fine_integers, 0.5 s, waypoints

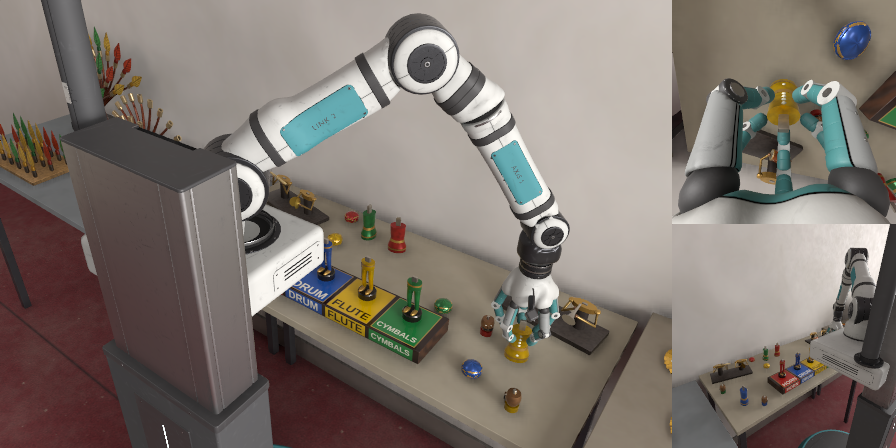R 426 -411 76, 0 0 -100, 54 84 0, 47, tips 0 -32 146, 29 -10 147, 18 25 147, -19 26 146, -29 -10 147. Base. Camera -527 -656 905, 68 51 -53, 60 -80 0
42583,-41065,7611,-8835,-30138,8,4654,0,-3153,14635,2887,-961,14666,1782,2460,14679,-1892,2571,14648,-2912,-961,14655,0,0,0

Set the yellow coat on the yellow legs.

42594,-41081,6996,-8812,-30156,26,3165,0,-2374,14635,1963,-612,14677,1460,2053,14703,-1341,1827,14655,-2547,-821,14587,-26,27,0
